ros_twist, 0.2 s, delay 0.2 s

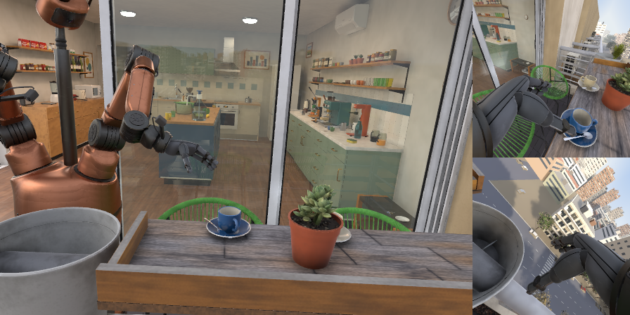R 562 106 218, 0 0 -100, 100 0 0, 81, tips 13 -10 103, 18 89 104, 3 90 105, -11 90 102. L 374 569 161, 51 63 -58, 77 -63 -1, 81, tips 13 11 103, 18 -89 104, 3 -89 105, -11 -90 102. Camera 1214 643 408, -97 2 -25, 1 100 5

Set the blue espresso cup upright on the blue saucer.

finished: true
